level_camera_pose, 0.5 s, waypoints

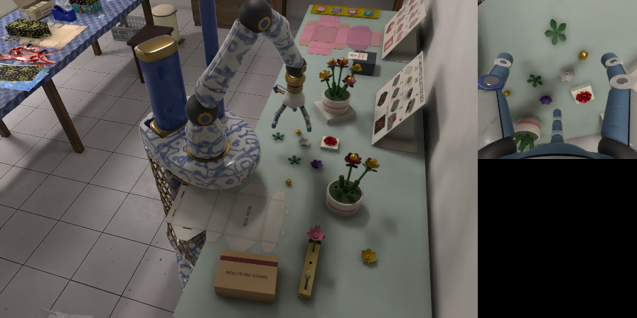R 175 955 1173, 1 100 0, 95 0 30, 142, tips 0 -81 147, 70 40 147, -70 40 147. Base. Camera 1085, -3 70 71, 100 5 0
R544739543501600500595500530142t500500500i500500500m500500500 B500500500

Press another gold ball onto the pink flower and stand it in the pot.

R545742548503599488590502543121t500514500i488493499m511494500
